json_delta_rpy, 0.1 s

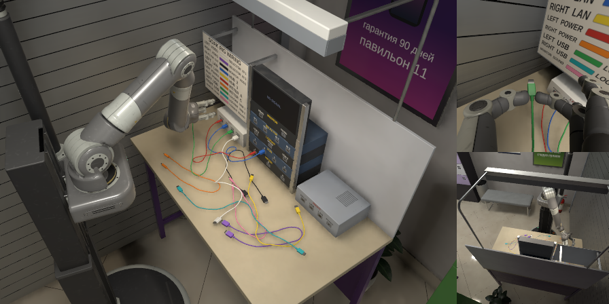R 516 486 187, 44 77 -45, 89 -45 10, 8, tips 0 -18 158, 30 96 176, 0 14 161, -30 96 176. Camera 146 -994 1338, 25 68 -69, 94 -35 0

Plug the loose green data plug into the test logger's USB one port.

{"arm": {"position": {"x": 9.8, "y": -12.4, "z": 14.5}, "rotation": {"roll": 0.0, "pitch": 0.4, "yaw": -4.1}, "grip": 0.00}}
